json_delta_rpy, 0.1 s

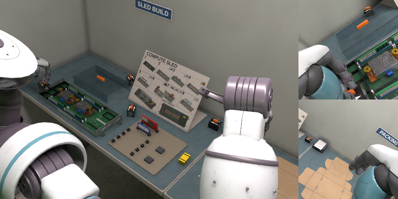R 429 -545 531, 0 0 -100, 100 0 0, 119, tips 21 -14 152, 30 130 154, 6 130 155. L 535 665 112, -2 0 -100, -100 -1 2, 5, tips 20 -45 153, 33 -70 155, 9 -70 154. Base. Camera -206 -756 1133, 60 52 -60, 67 -75 2

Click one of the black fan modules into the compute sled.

{"left": {"position": {"x": -0.4, "y": -0.4, "z": -2.0}, "rotation": {"roll": -0.4, "pitch": -0.4, "yaw": 0.5}, "grip": 0.00}}
